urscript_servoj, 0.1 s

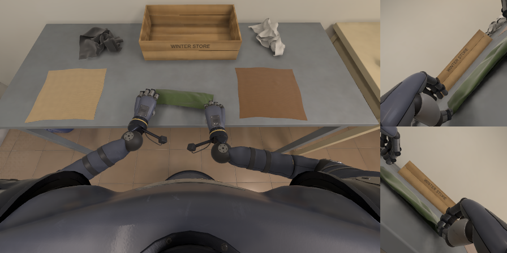R joints 17 36 -77 117 -57 -71 86, 443 -78 30, 69 0 -72, 71 14 69, 0, tips 15 44 122, 21 55 125, 4 52 124, -13 50 121, -27 52 109. L joints -2 42 -46 118 -57 -41 78, 481 156 41, 72 -1 -69, -66 28 -69, 30, tips 15 -25 124, 21 -69 125, 4 -69 125, -13 -70 121, -28 -72 109. Torso joints 709. Base. Head 0 66. Camera 110 0 597, 41 0 -91, 0 -100 0
servoj([0.3006, 0.6314, -1.3519, 2.0390, -1.0018, -1.2477, 1.5082]) # right
rq_move(255) # right
set_thumb([0.015, 0.044, 0.122]) # right
set_index([0.021, 0.055, 0.125]) # right
set_middle([0.004, 0.052, 0.124]) # right
set_ring([-0.013, 0.050, 0.121]) # right
set_little([-0.027, 0.052, 0.109]) # right
servoj([-0.0268, 0.7367, -0.7951, 2.0541, -1.0024, -0.7198, 1.3580]) # left
rq_move(176) # left
set_thumb([0.015, -0.025, 0.124]) # left
set_index([0.021, -0.069, 0.125]) # left
set_middle([0.004, -0.069, 0.125]) # left
set_ring([-0.013, -0.070, 0.121]) # left
set_little([-0.028, -0.072, 0.109]) # left
set_torso([0.709])
set_base([0.000, 0.000, 0.0000])
set_head([0.0011, 1.1502])

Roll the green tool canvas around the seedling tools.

set_thumb([0.016, 0.049, 0.120]) # right
set_index([0.021, 0.050, 0.123]) # right
set_ring([-0.013, 0.051, 0.121]) # right
set_little([-0.028, 0.052, 0.109]) # right
servoj([-0.0289, 0.7529, -0.7961, 2.0748, -0.9656, -0.7297, 1.3376]) # left
rq_move(173) # left
set_thumb([0.015, -0.023, 0.124]) # left
set_index([0.021, -0.070, 0.125]) # left
set_middle([0.004, -0.070, 0.125]) # left
set_base([0.000, 0.000, -0.0002])
